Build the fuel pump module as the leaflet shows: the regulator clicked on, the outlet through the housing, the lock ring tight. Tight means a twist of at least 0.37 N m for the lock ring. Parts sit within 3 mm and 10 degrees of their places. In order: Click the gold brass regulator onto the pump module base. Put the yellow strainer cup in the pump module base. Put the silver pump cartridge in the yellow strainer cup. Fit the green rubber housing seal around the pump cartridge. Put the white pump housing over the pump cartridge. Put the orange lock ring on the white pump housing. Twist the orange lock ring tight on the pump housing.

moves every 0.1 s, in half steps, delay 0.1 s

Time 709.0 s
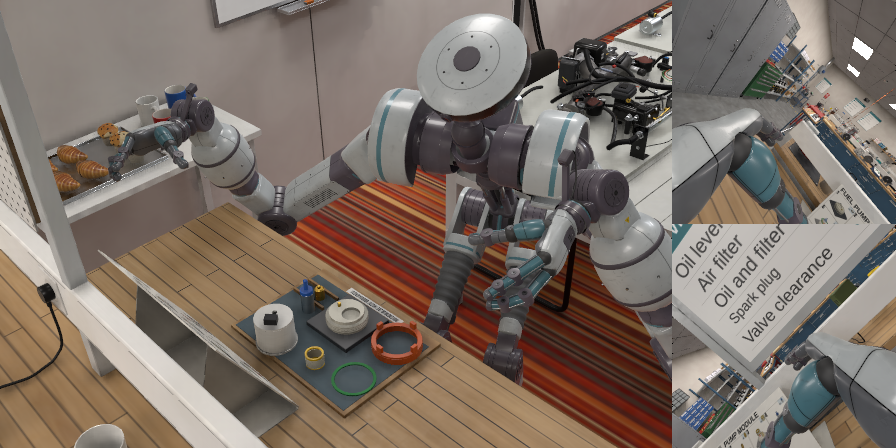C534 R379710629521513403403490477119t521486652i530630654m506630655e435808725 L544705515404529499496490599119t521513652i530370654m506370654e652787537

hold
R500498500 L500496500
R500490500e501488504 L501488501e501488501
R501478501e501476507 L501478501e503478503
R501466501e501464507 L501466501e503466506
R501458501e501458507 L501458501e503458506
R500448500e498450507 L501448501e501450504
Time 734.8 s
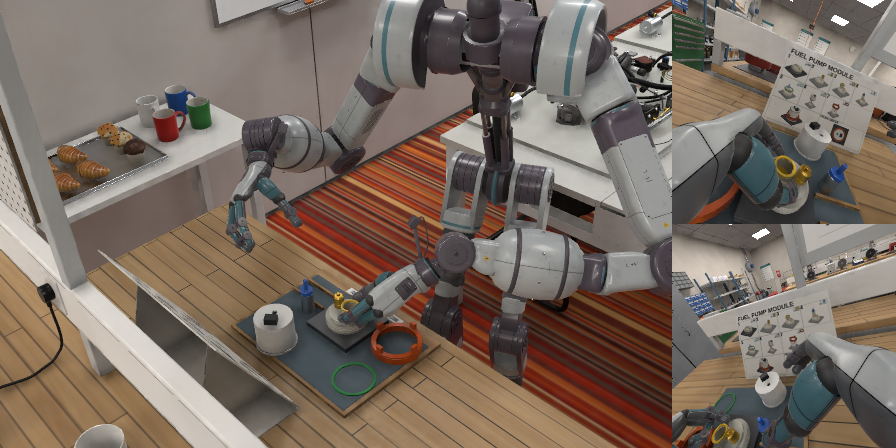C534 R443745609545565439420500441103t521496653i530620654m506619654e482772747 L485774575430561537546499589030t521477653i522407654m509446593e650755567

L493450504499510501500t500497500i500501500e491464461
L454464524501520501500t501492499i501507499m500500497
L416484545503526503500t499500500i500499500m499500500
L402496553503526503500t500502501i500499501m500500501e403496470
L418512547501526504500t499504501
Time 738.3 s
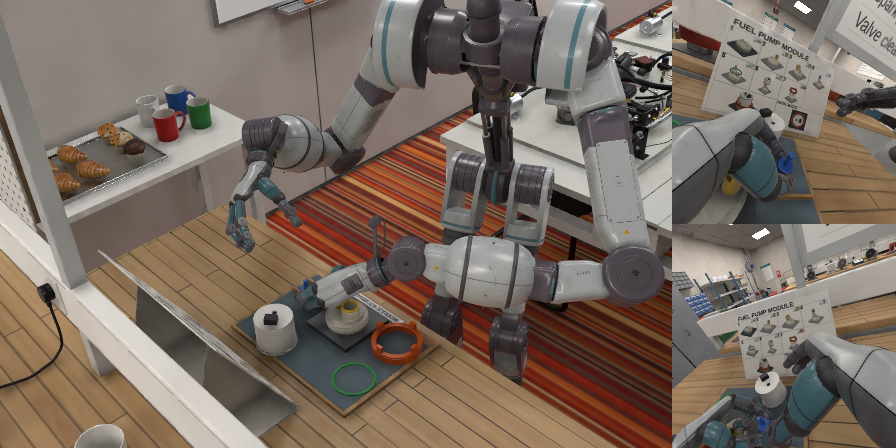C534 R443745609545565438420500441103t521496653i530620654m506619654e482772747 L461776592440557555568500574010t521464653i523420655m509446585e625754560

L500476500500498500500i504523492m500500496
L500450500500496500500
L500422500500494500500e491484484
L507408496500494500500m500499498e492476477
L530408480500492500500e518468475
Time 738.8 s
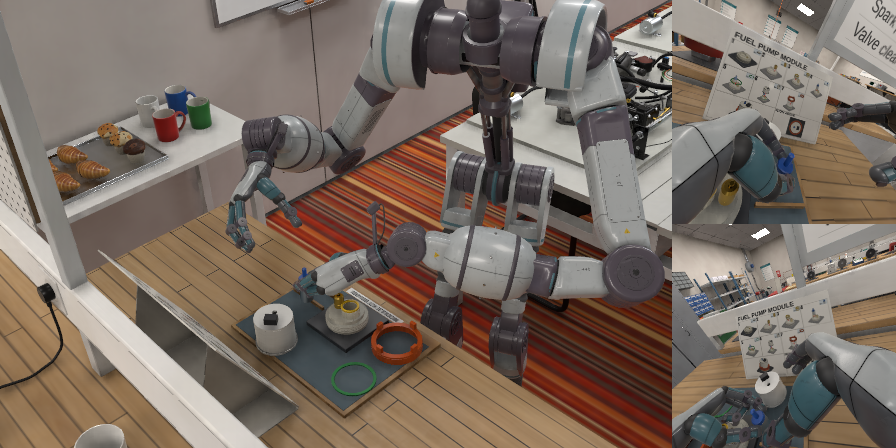C534 R444745609545565438420500441103t521496653i530620654m506619654e482773747 L461765592438557554565500576010t521464653i523420655m509446580e624752559

L559424461500492500500e552464476
L584454443500492500500e586462480
L594484437500492500500e604462488
L588504439500492500500
L571512450500494500500
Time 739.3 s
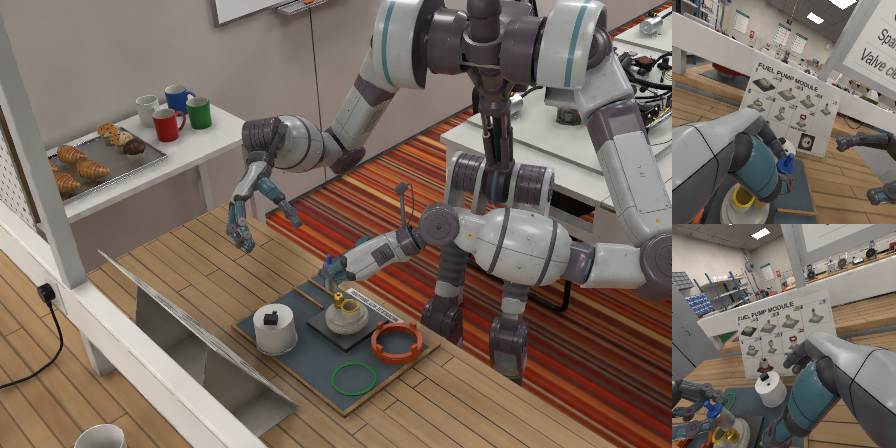C534 R444745609545564438420500441103t521496653i530620654m506619654e482773747 L478752580434557548559500580011t521464653i523420655m509445579e638744554

L542526472
L516532488500498500500
L501526499
hold
hold
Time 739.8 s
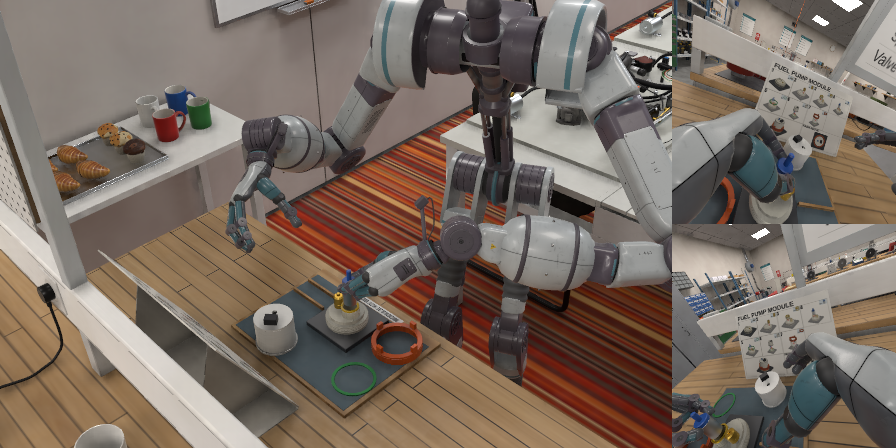C534 R443746609545565438419500441103t521496653i530620654m506619654e482773747 L485758575433557547557500582011t521464653i523420655m509445579e651743557

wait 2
L497502500
L497506500
L499508499
L499510499499500499500
L499510499
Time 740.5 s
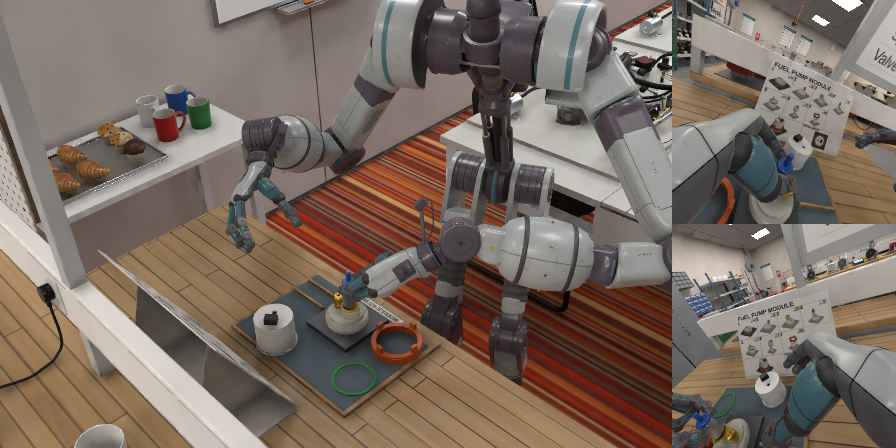C534 R443746609545565439420500441103t521496653i530620654m506619654e482772747 L485759575433557547557500582011t521464653i523420655m509445579e651744557

L500510500
L500510500e501498499
L500510500
L500510500
L500510500
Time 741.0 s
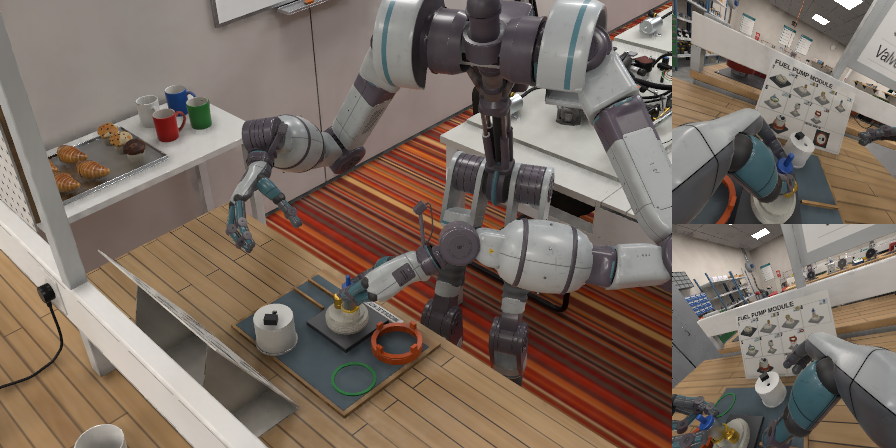C534 R443745609545565439419500441103t521496653i530620654m506619654e482773747 L485761575433558546557501582011t521464653i523420655m509445579e650744557

L500510500
L500510500
L501512501
L501512501
L501512501t504478493m500499500
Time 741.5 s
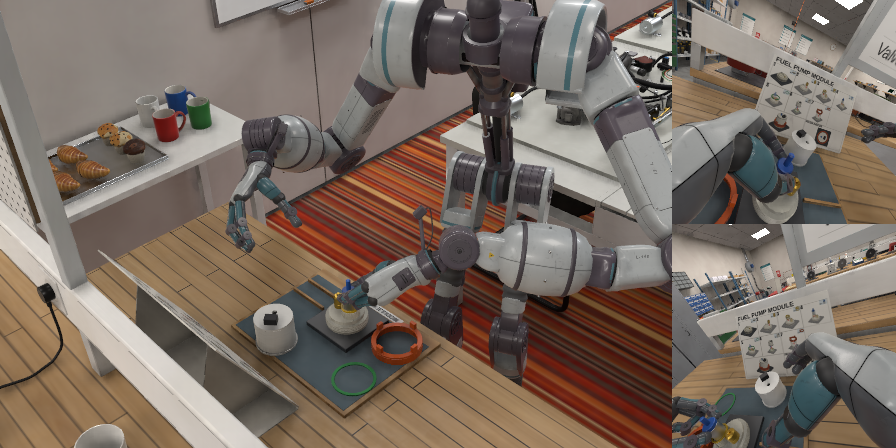C534 R443745609545565439420500441103t521496653i530620654m506619654e482773747 L485764575433558546557501582011t521464653i523420655m509445579e651745558

L500510500
L500508500
hold
hold
hold
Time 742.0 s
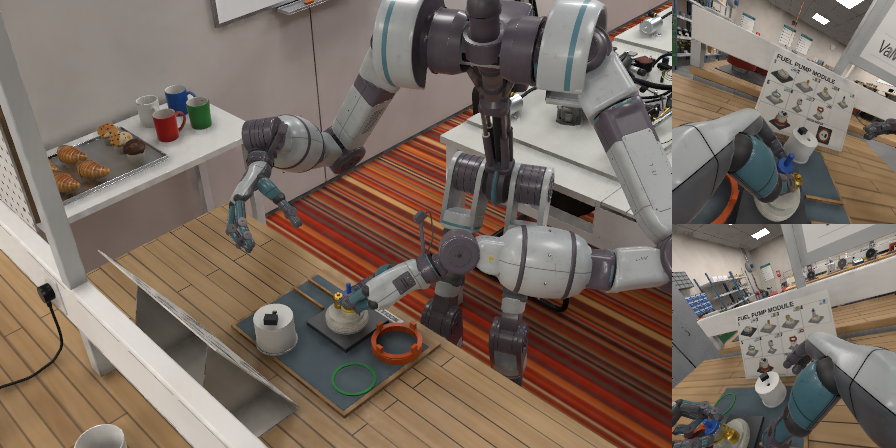C534 R443745609545565439420500441103t521496653i530620654m506619654e482772747 L485766575433558546557501582011t522464653i523420655m509444579e651746559

Lt502489497i502511497
Lt499500500i500501500
Lt500501500i500499500
hold
Lt500500499i500499500
Lt500501500
Lt500505500i499496500m500500501
Lt500508500i498492499m500501506
Lt500506500m500502509
Li500497500m500502509
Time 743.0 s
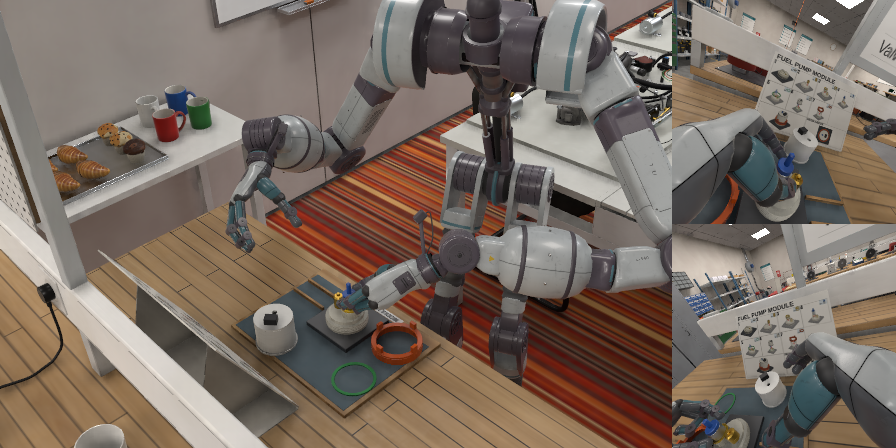C534 R444746609545565439420500441103t521496653i530620654m506619654e482773747 L485766575433558546557501582023t521472653i522412654m509445583e651746559

Lm500500507
Lm500499505
hold
hold
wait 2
L500498500
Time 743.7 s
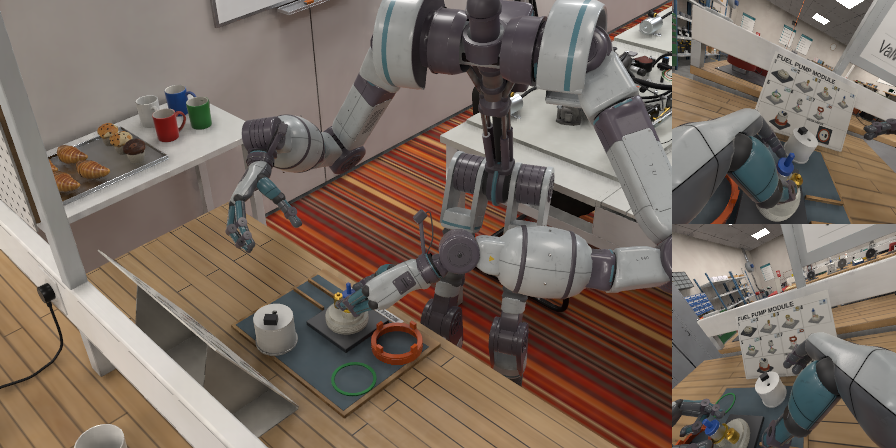C534 R444745609545565439420500441103t521496653i530620654m506619654e482773747 L485766575433558546557501582025t521474653i522411655m509446592e651746559

hold
L504488496
L515470489
L520462465500504500500t500504500i499496500
L518470434501512499500t500507500i499492500e520412446
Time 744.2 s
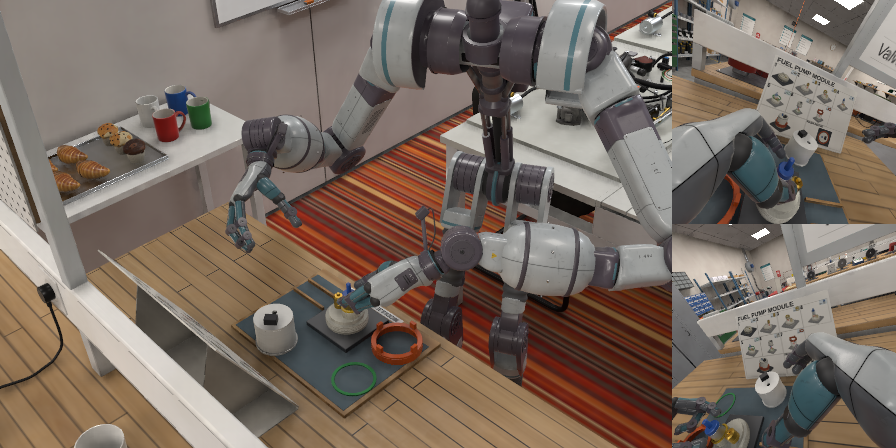C534 R443745609545564438420500441103t521496653i530620654m506619654e482773747 L487762573433558546557501582025t521474653i522411655m509446592e652744558

L509488410501518499500t500510500i499490500e511390432
L499502405501520501500t500511500i499489500e498388433
L495514412501520501500t500511500i500489500e485392437
L496514422500518500500t500509500i500492500e477396443
L495510430500514500500t500505500e473412457
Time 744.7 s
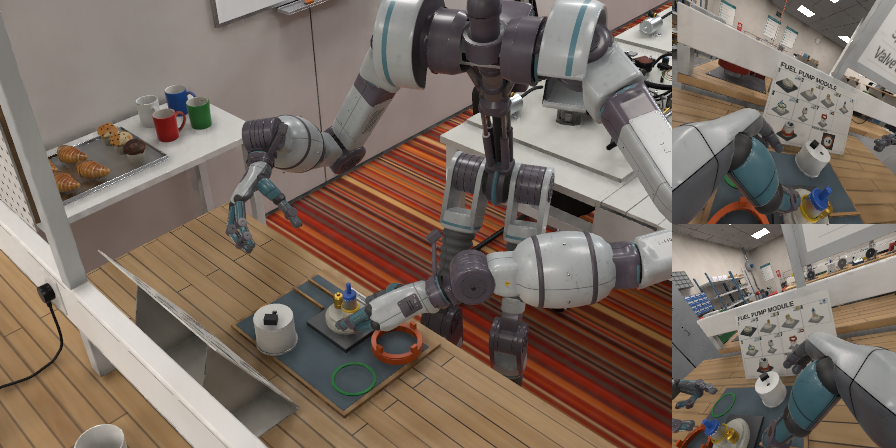C534 R444746609545565439419500441103t521496653i530620654m506619654e482773747 L488762554441557556569500572049t521489653i521395655m509445592e653721544

L497510438500512500500e475450474
L496510440500510500500e480496494
L496520440501514499500e481550512
L494528435500518500500e472576523
L494544438500522500500
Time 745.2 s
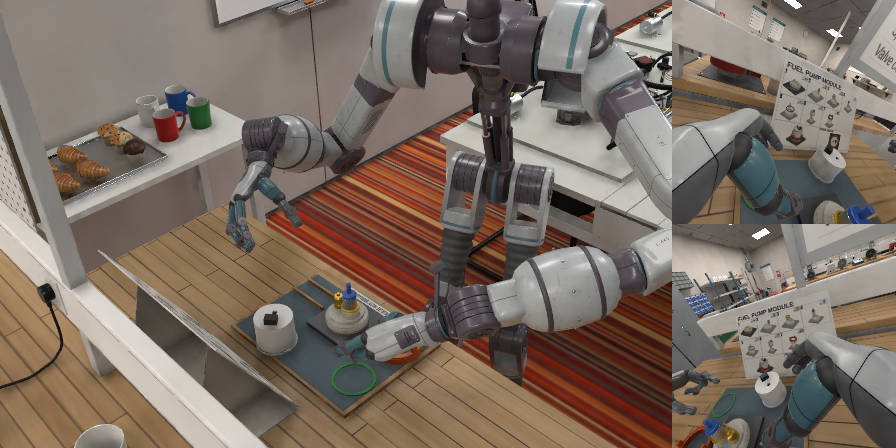C534 R444745609545565438420500441103t521496653i530620654m506619654e482772747 L487765538448557563577500564053t521492653i521392655m509445592e648714539

L493550460500518503500
L496548484500514503500
L500532500500508500500
L501510501
hold
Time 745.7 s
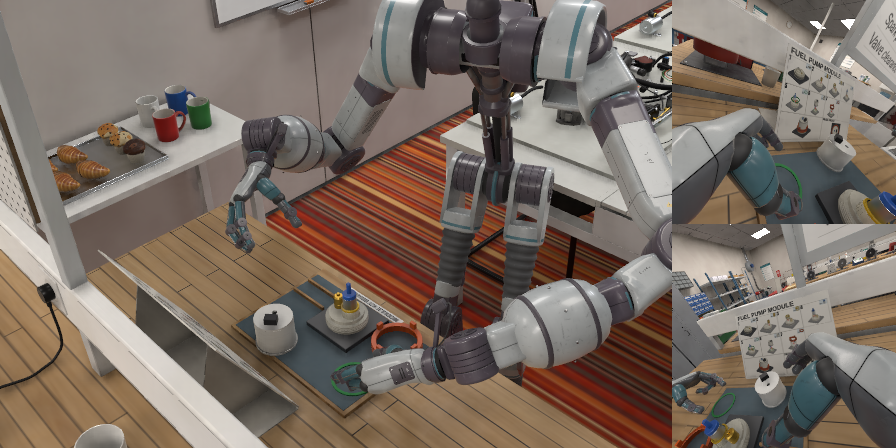C534 R443745609545565439420500441103t521496653i530620654m506619654e482773747 L487775532456557570585500553053t521492653i521392655m509445592e640729544

hold
L499504501
L494518508
L489534518
L488542519501500499500
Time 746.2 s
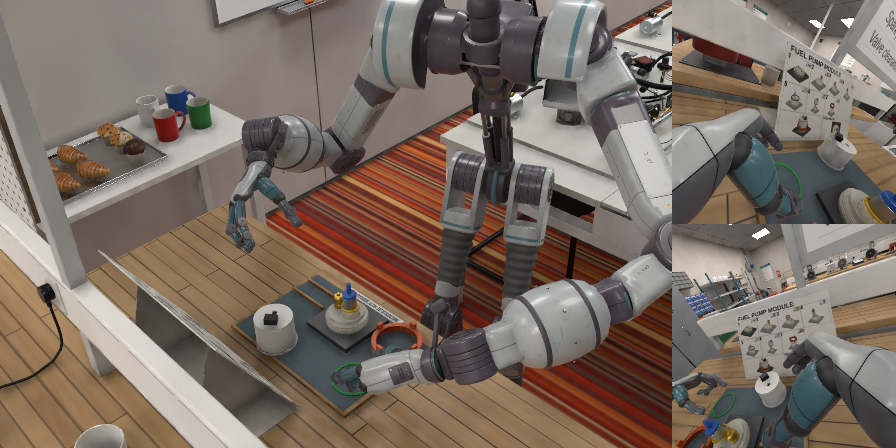C534 R444745609545565439420500441103t521496653i530620654m506619654e482773747 L486777533456557569585500553053t521492653i521392655m509445592e639729544

L491536514e488512505
L497524506
hold
hold
L499500501
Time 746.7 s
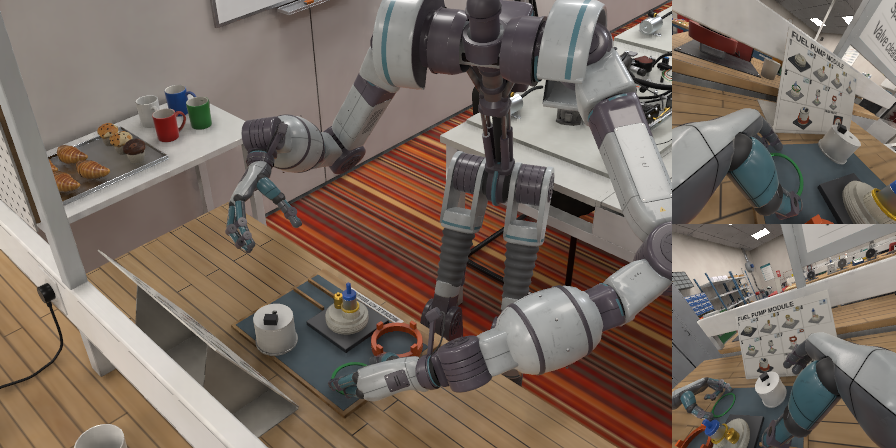C534 R443745609545565439420500441103t521496653i530620654m506619654e482772747 L485784535456557570584499553053t521492653i521392655m509445592e637732546

hold
hold
hold
L500504500
L500506500
L500510500
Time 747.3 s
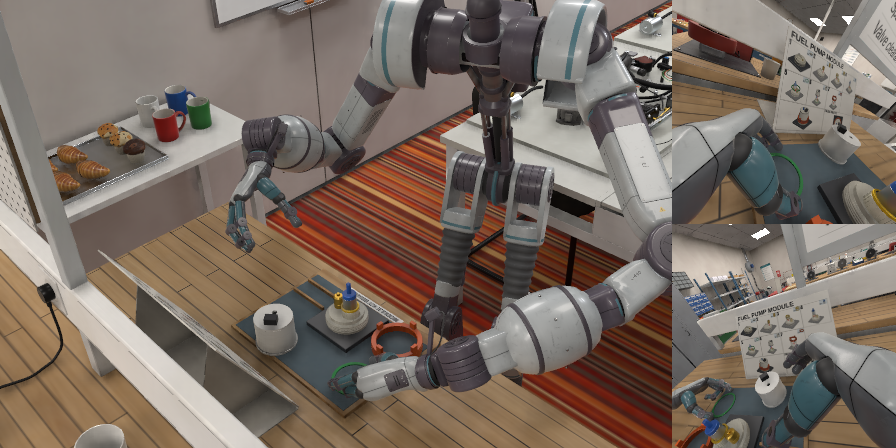C534 R444745609545565439420500441103t521496653i530620654m506619654e482772747 L485784535456557570585499553053t521492653i521392655m509445592e637733546

L500508500
L500510500
L500508500
hold
L500500500
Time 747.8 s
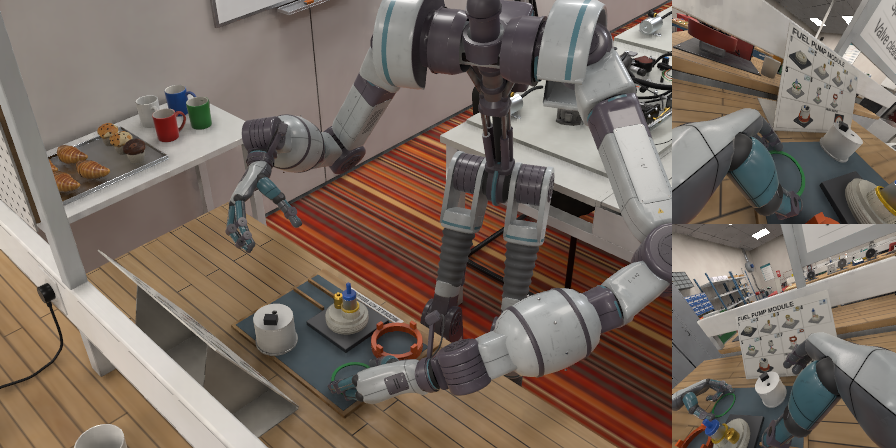C534 R444745609545565438420500441103t521496653i530620654m506619654e482772747 L485786536456557570585500553053t521492653i522392655m509445592e636734546

hold
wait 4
L500498500
Lt500497500i500501500
Lt500493500i500505500
Lt500490500i500508500
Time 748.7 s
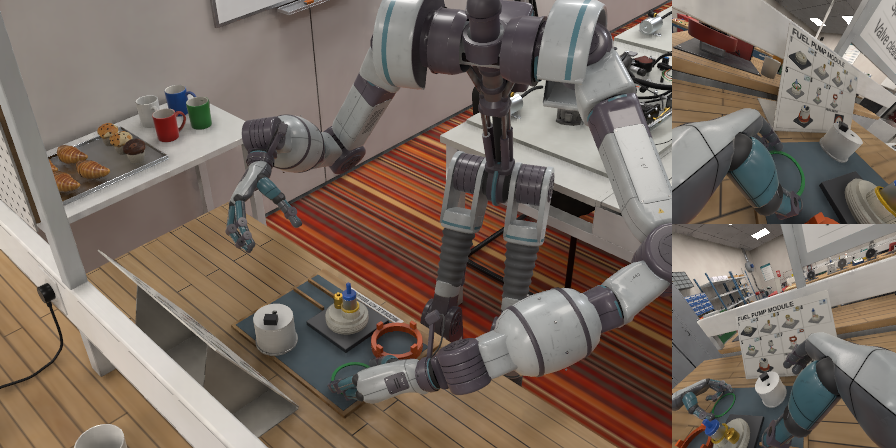C534 R444745609545565439420500441103t521496653i530620654m506619654e482772747 L485786536456557570584500553053t521492653i521392655m509445592e637734546

Lt500489500i500510500
L500500500t500496500i500505500
Lt500502500i500500499
Lt500498500i500504500
Lt500493500i501508500m500500496
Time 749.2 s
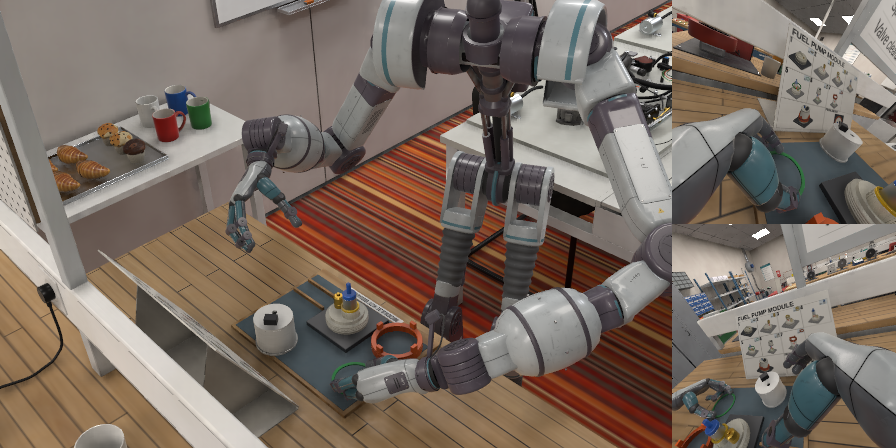C534 R443745609545565439420500441103t521496653i530620654m506619654e482772747 L485785536456557570585499553041t522484653i522399655m509445592e636734546

Lt500490499i501511499
Li501510499m500500496
Lm500500496
Lm500500496
Lm500500496
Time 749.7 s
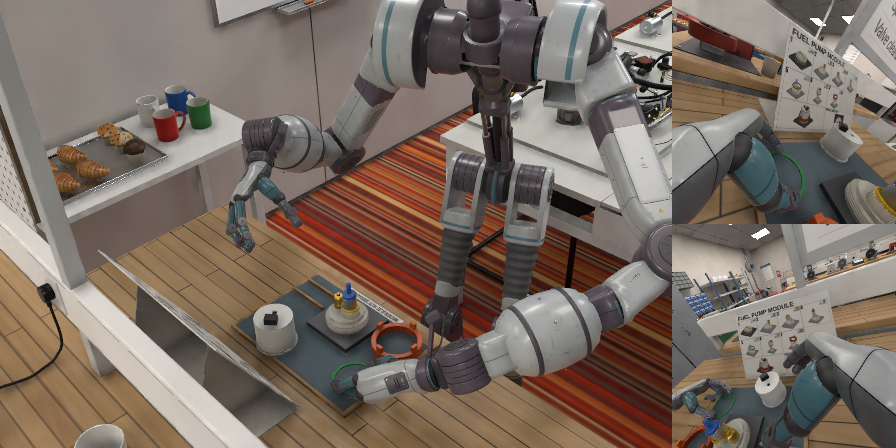C534 R444745609545565439420500441103t521496653i530620654m506619654e482772747 L485785536456557570585499553041t522484653i522399654m509445587e636734546

Lm500500496
L500488500500498500500
L501468501500496500500m500500496
L503440500500490500500
L504422502500482500500
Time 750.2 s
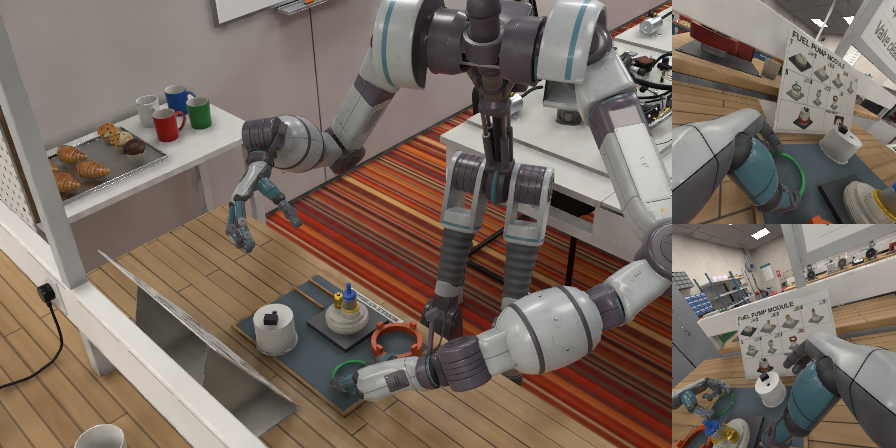C534 R443746609545565439420500441103t521496653i530620654m506619654e482773747 L485783535455557569584499555041t522484653i522399655m509445581e638732546

L503414500500478500500m500499499e537414466
L503420503500478500500e531404463
L503426503500478500500e524404467
L503438509501478499500e522432480
L501444513501480499500e523478498
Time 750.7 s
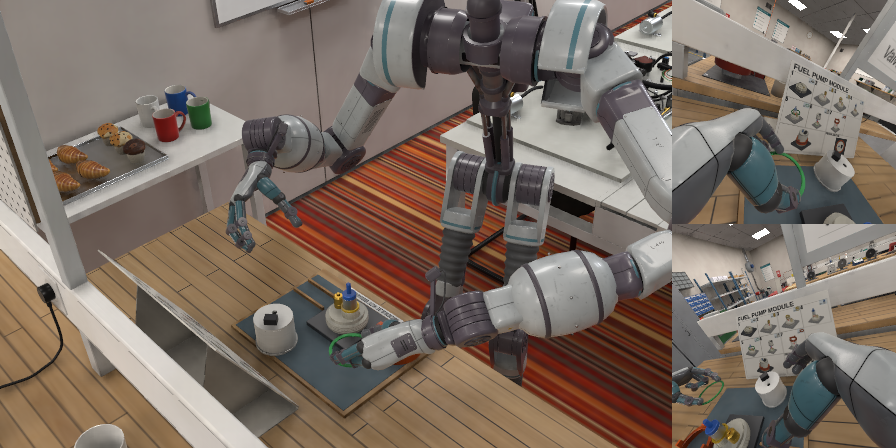C534 R444746609545564438419500441103t521496653i530620654m506619654e482773747 L485764536444557560573499568042t522484653i522399654m509444579e646712538

L501456518501482499500e523530516
L501458518500482500500
L500462533500478500500
L499474558500474500500
L500486579500470500500
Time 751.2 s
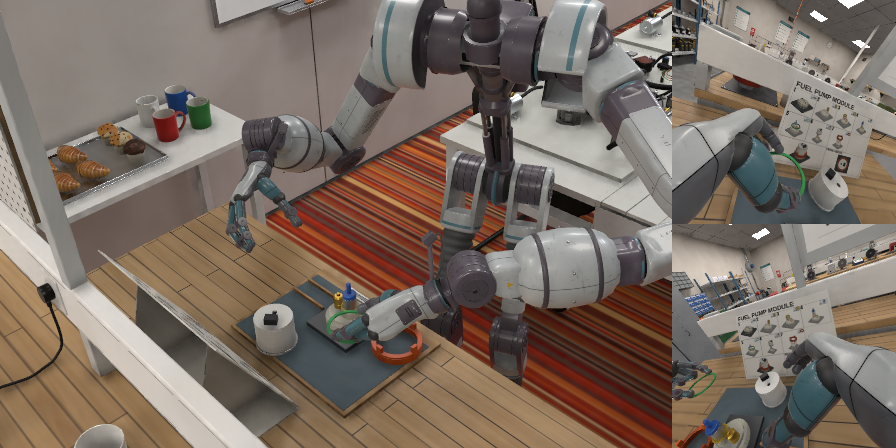C534 R444745609545564438420500441103t521496653i530620654m506619654e482772747 L485751540435557550560499580042t522484653i522399654m509444579e651716541

L498492592499468501500
L498496600499468501500
L496502607500468500500e461606561
L496504607500468500500e448600562
L495516606500466500500e438602571
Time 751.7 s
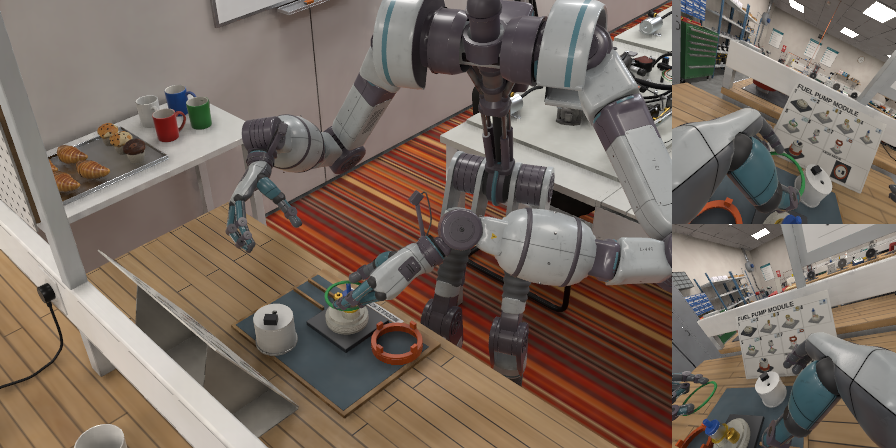C534 R444745609545565439420500441103t521496653i530620654m506619654e482772747 L484749561424557531537499593042t522484653i522399655m509444579e648742555

L495532595500464500500e435608585
L496552564500470500500e454598592
L498568530501478499500e480574579
L498564507501488499500e500540550
L500548503e508516526
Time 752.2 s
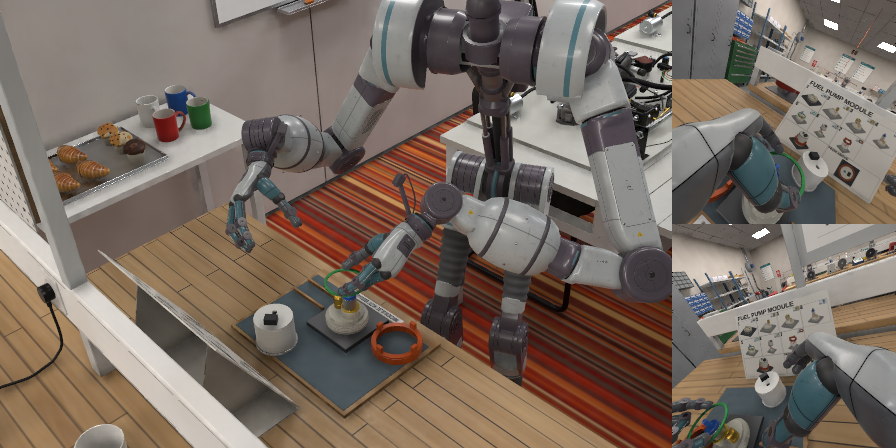C534 R443746609545565439420500441103t521496653i530620654m506619654e482773747 L484757578418557510511498599042t522484653i522399654m509444579e637765574

L500528503
L500512503499500499500
L499502501
hold
hold
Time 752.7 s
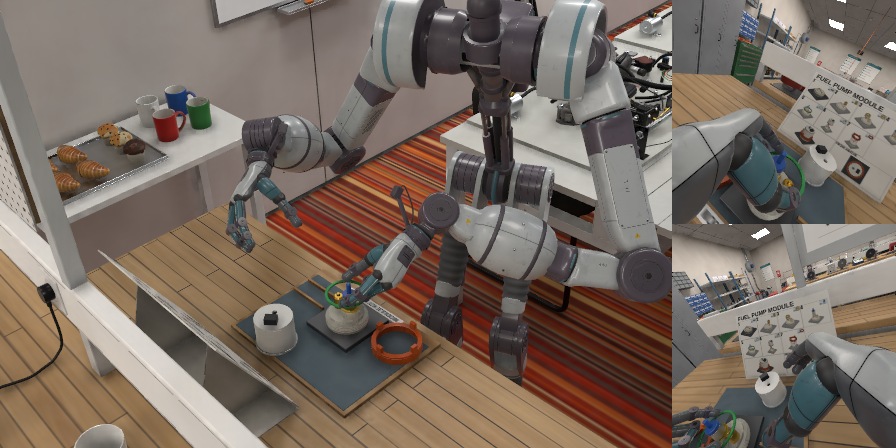C534 R444745609545565439420500441103t521496653i530620654m506619654e482772747 L484764578418557508509499600042t522484653i522399654m509444579e638767577

L500502497500500497500
L497504494499500493500
L497506494500500492500
L497510497
L499512499
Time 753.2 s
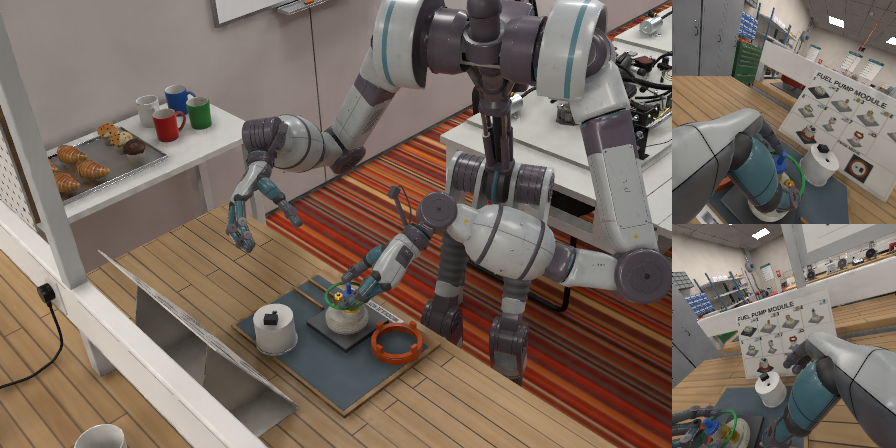C534 R444745609545565438419500441103t521496653i530620654m506619654e482772747 L483765577421560508509498600042t522484653i522399654m509444579e636767576

L500512500
L500510500
L500512500
L500512500
L500512500e506500500
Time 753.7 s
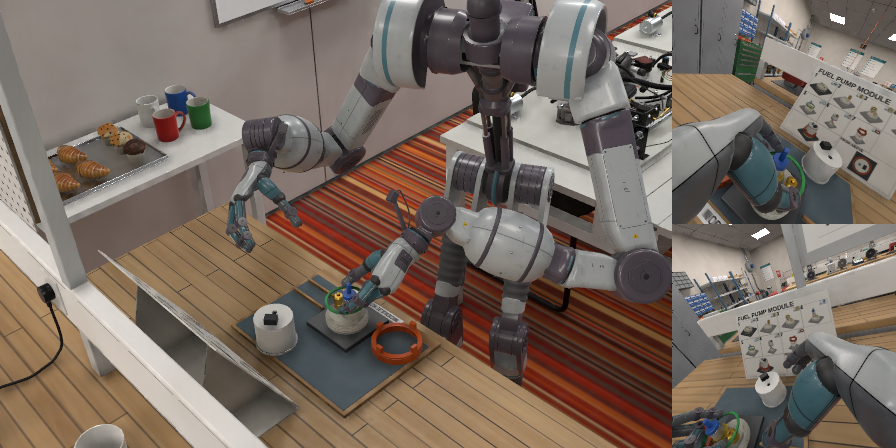C534 R444745609545565439420500441103t521496653i530620654m506619654e482772747 L483768577421561508509498600042t522484653i522399654m509444579e636767577

L500512500e504498499
L500512500e504500502
L500514500e504502504
L500514500e504504504
L500512500e506502503
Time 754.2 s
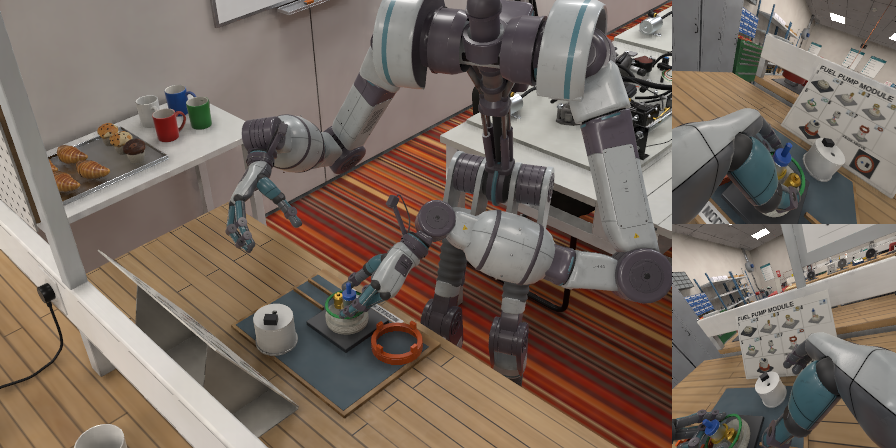C534 R444745609545565439420500441103t521496653i530620654m506619654e482772747 L483771577421561508509498600042t522484653i522399654m509444579e637768578

L501512501e504502504
L501512501e504502504
L501514501e504504504
L500512500e503502503
L499510499
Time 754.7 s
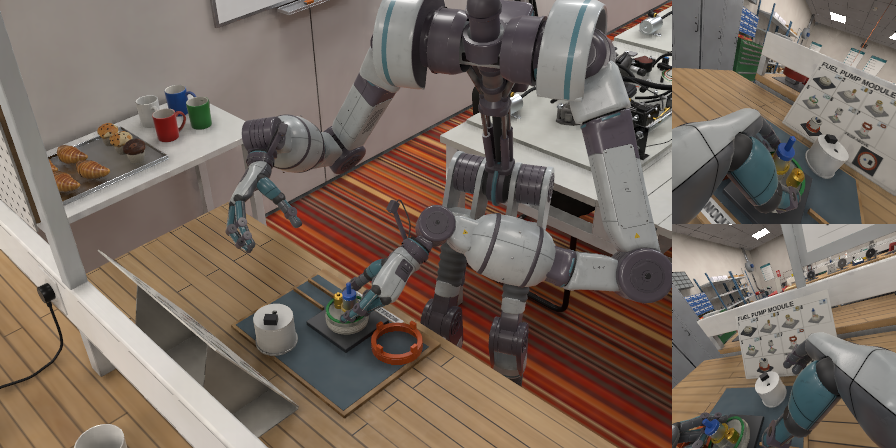C534 R444746609545565439420500441103t521496653i530620654m506619654e482772747 L483774577421561508509498600042t522484653i522399654m509444579e638768579

L499508499
hold
hold
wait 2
L497502500
L497504500
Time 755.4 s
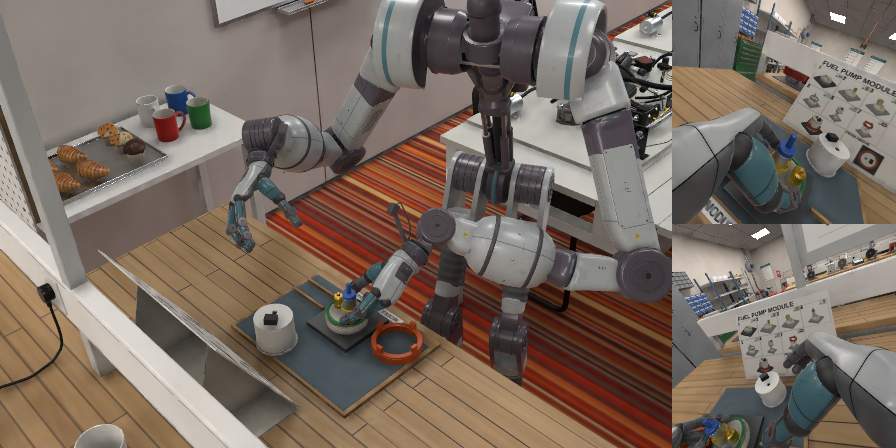C534 R444746609545565439420500441103t521496653i530620654m506619654e482772747 L483775577421561508509498600042t522484653i522400654m509444579e639768579

hold
L500504500
hold
hold
hold
Lt500492500i500508500m500500501
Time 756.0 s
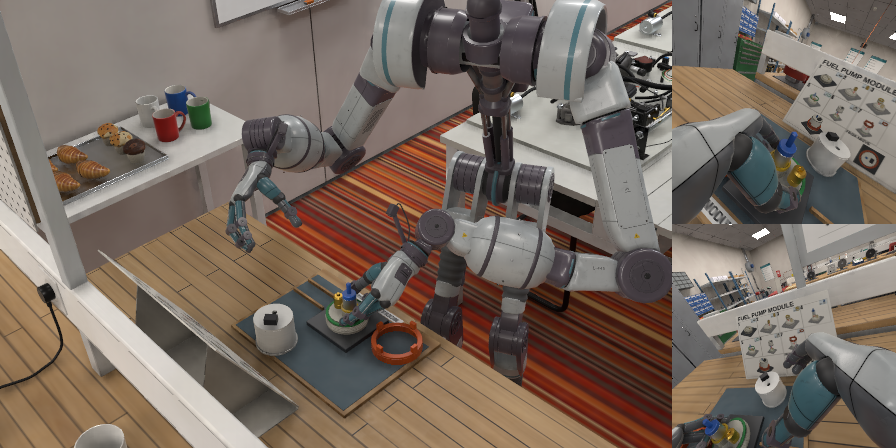C534 R444745609545565439420500441103t521496653i530620654m506619654e482772747 L483776577421561508509498600042t522484653i522400654m509444579e639769580

Lt499500500i500500501m500501506
Lt499507500i499493500m500500507
Lt499510500i499491500m500502510
Lt499511500i499490499m499501509
Lt500506500i500496500
Lt500501500
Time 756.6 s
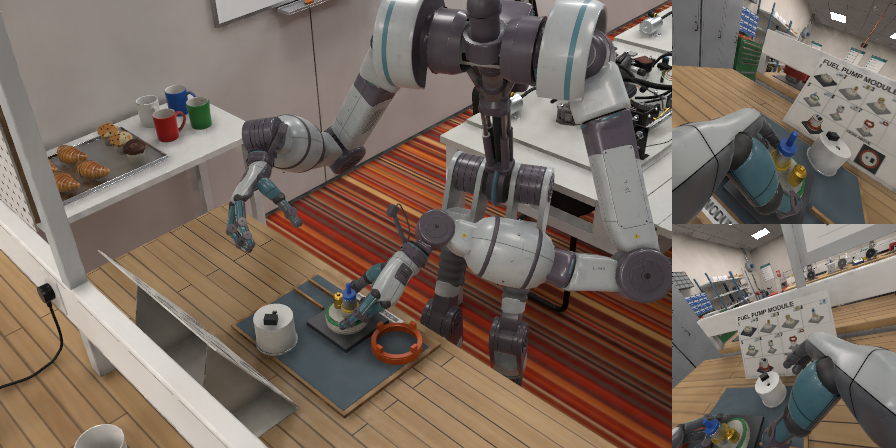C534 R444746609545565439419500441103t521496653i530620654m506619654e482772747 L483776577421561508509498600054t521493653i521391655m509446590e639769580

Lm500499501
hold
hold
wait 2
L499498499m501500501
hold
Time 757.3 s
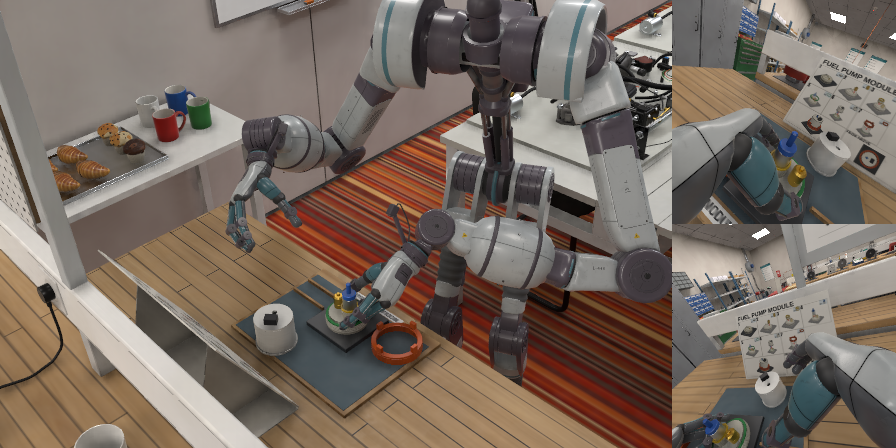C534 R444745609545565439420500441103t521496653i530620654m506619654e482772747 L483776577421561508509498600056t521494653i521390655m508446593e639769580

L500486500
L506468500
L503444500499496501500e485494487
L499426501499488501500m499500500e465500492
L486420502498476504500e430518510
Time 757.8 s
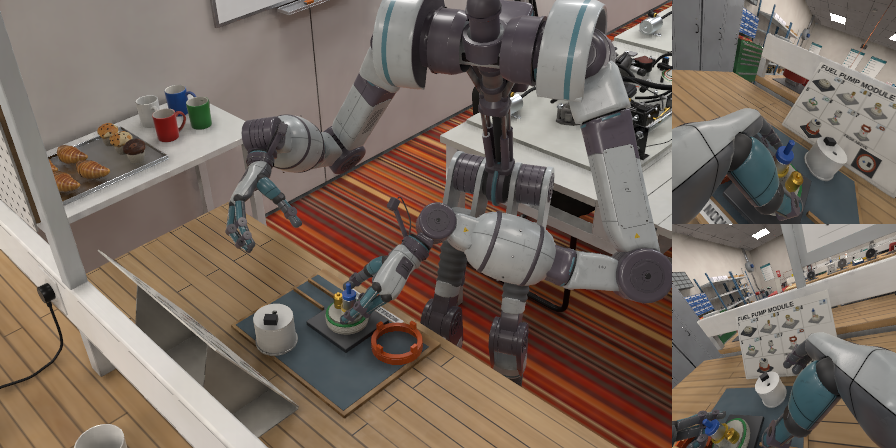C534 R444745609545565438420500441103t521496653i530620654m506619654e482772747 L484770577421560507508498600056t521494653i521390655m509446594e638768578

L473424503498464507500e401534532
L469440505497462508500e392536540
L470452506497468506500
L481472504497478503500
L492486500
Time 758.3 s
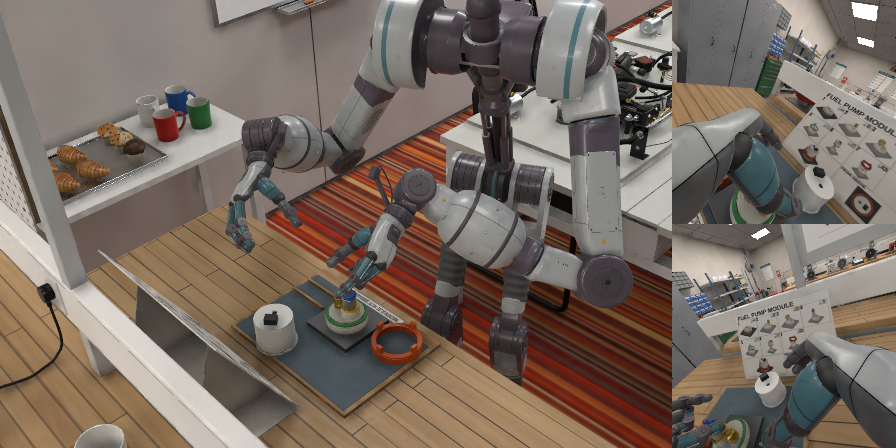C534 R443746609545565439419500441103t521496653i530620654m506619654e482773747 L478753577418556486483500599056t521494653i521390655m508446593e617774584

hold
hold
hold
hold
Lt500507500i501490498m500498507
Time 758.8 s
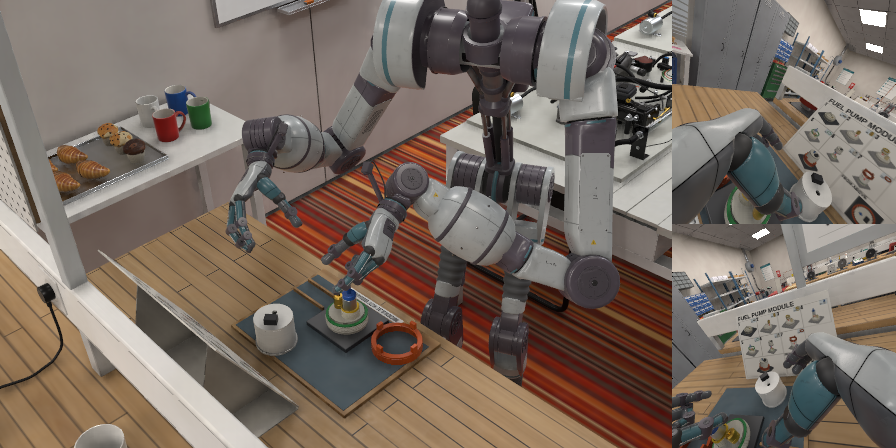C534 R444745609545565439420500441103t521496653i530620654m506619654e482773747 L477751577419556482479500598056t521494653i521390655m508446593e613775585

Lt500523497i503473491m498481530
Lt500539486i506462483m497438545
Lt501539480i507466482m498408530
Lt500527481i505480487m500419505
Lt500512488i503488491
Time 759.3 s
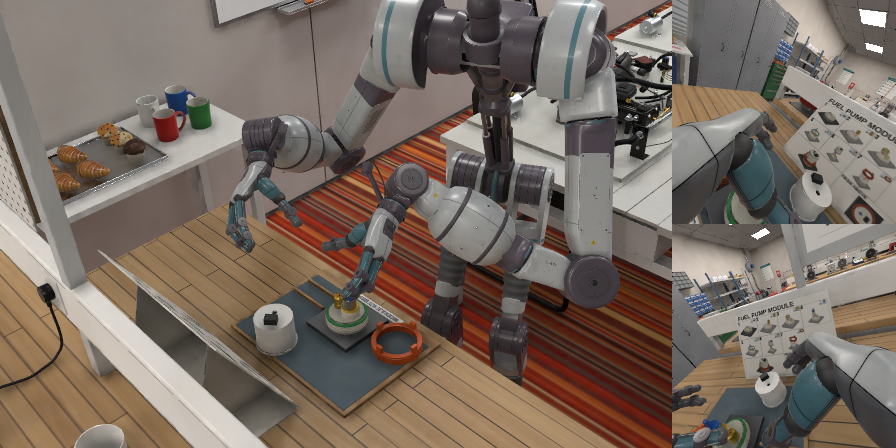C534 R444745609545565439420500441103t521496653i530620654m506619654e482773747 L477751577419556482479500598119t522538638i528348637m505369641e613775586

Lm500483493
Lt500501498m500494497
R497498506 L494502500500498500500t500498501i500503503m500501502
R485496525 L473506500500492500500t500494504i500507506m500506506
R470492550 L449514501499486501500t500492509i500510509m500509509e435508525
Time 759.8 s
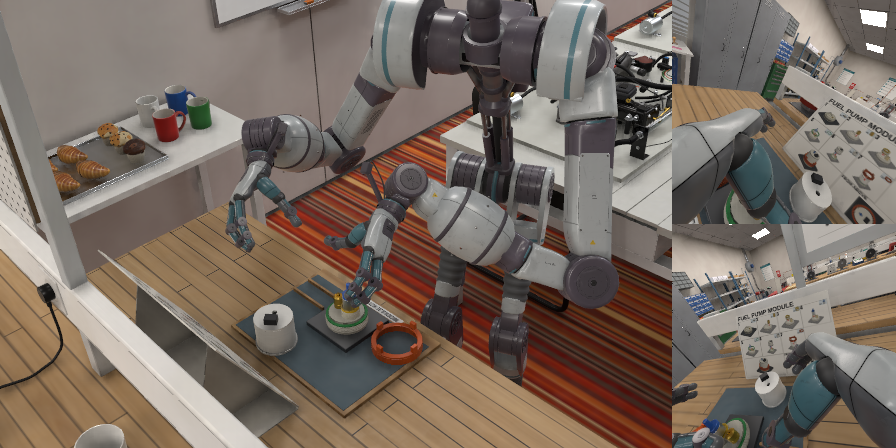C534 R443745610545565439420500441103t521496653i530620654m506619654e482772747 L477751576419556481478500597119t521543631i530342633m506342634e613775586

R453488576 L419520501500478503500t500489509i500511509m500510509e405508536
R446484589501502499500 L405528501500472503500t500489509i500511509m500511509e387504546
R452484580 L404540502499468501500t500490506i500511508m500511508e382502558
R464490561 L419554501499466501500t500493504i500511507m500511507e397502560
R481494532 L452558501499470501500t500496502i500511507m500511506e434504553
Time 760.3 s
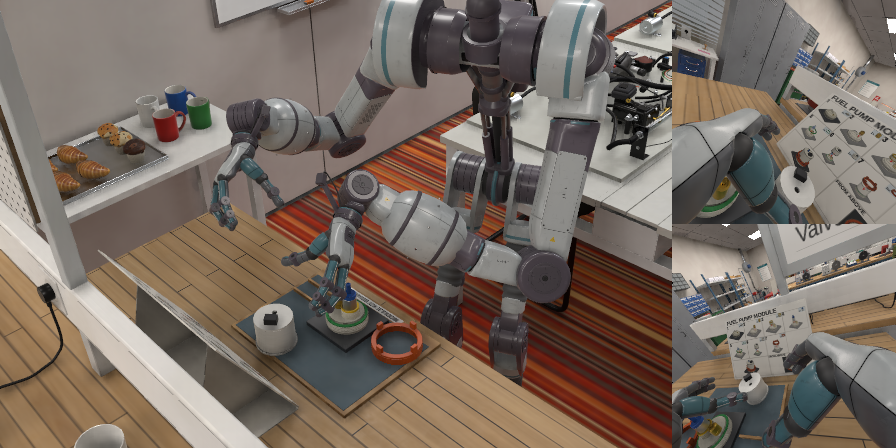C534 R432742628545565438419501442103t521496653i530620654m506619654e484767758 L457759576424554464458500591119t522527644i530359647m506358648e590776595

L482552501499478501500t500497501i500511506m500511505e469506537
L500532500t500497503i500510505m500511504
Lt500494504i500511503m500511502
Lt500492505i500509501m500506501
Lt500490504i500504500m500505500
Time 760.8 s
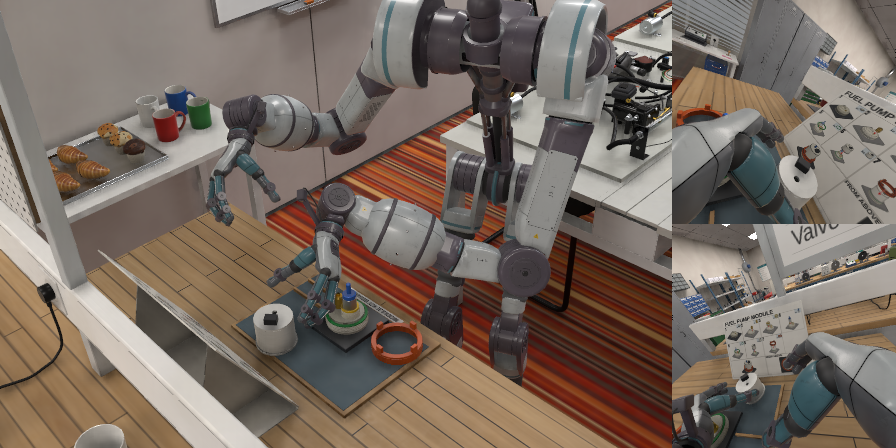C534 R431741631545565439419501441103t521496653i530620654m506619654e485765761 L453767575429553455447500585119t522520649i530377655m506376655e582777603

Lt500490504i500502500m500503500
Lt500490502i500501500
R500500500 L500500500t500498501i500502500m500502500
Lt500497501i500504500m500503500
L494504497t500497500i500499500m500501500e497496494
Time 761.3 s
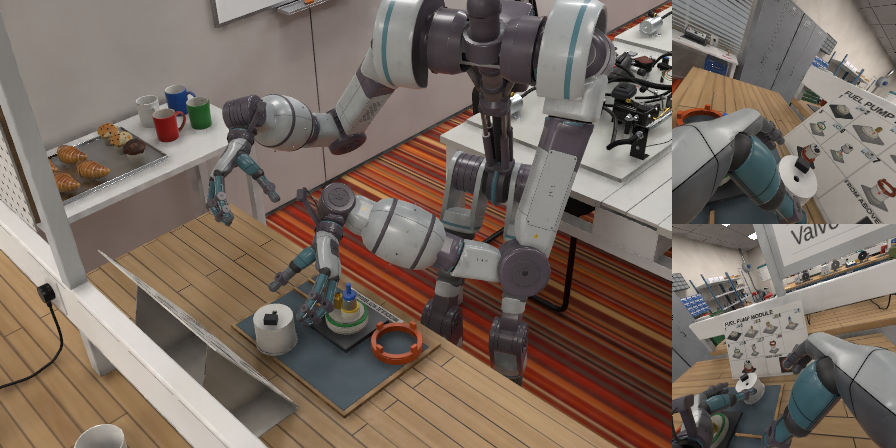C534 R431741631545565439419501441103t521496653i530620654m506619654e485765761 L453767575429554455447500585108t521509653i529381655m506380655e582777603

L482516489t500497501i500499500e488486476
L472526482t500491502i500505501m500503500e481478465
L465532478t500500499i500499500m500499500e478478468
L467530479t500501500i501500500m499500500e480478472
L472524482t500493501i500505500m500502500e481478474
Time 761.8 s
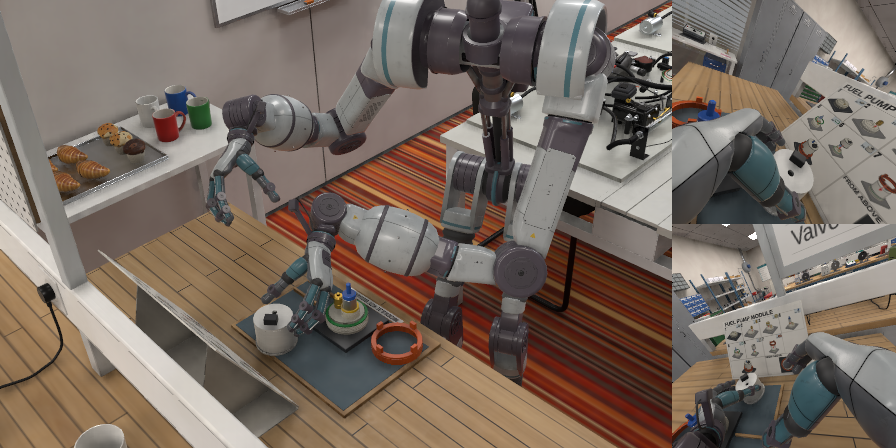C534 R430742631545565439419501441103t521496653i530620654m506619654e485765761 L447772572429553454446500584100t522502654i529382655m506382655e579774598

L481516488t500481502i500513501m500507500e487482477
L492508494t500479502i500513501m500507500e493490487
L499504499t500509497i500491499m500495500
Lt499515497i500487499
Lt499516497i500493498m500504499
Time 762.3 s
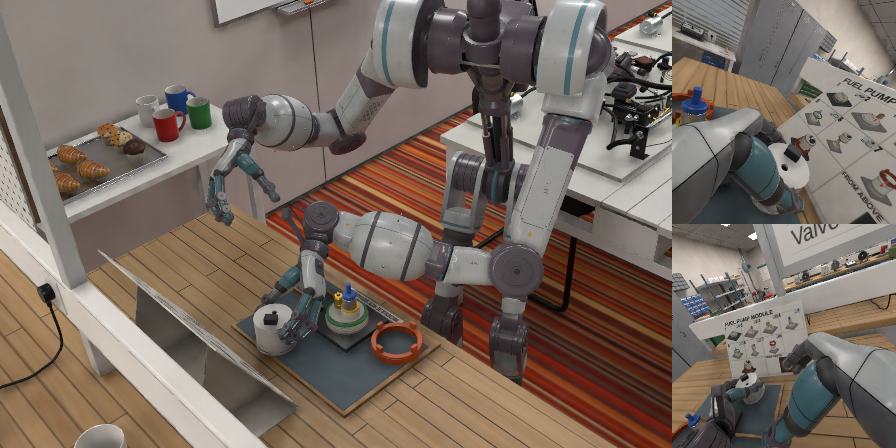C534 R431741631545565439419501441103t521496653i530620654m506619654e485765761 L444775570429553455447500585091t522496655i530386656m506384655e576770594

Lt500508499i500497499m500511500
Lt500503500i500498500m500511500
Lm500504500
Lt500492502i500507501m500501500
Lt501482502i500514501m500503499
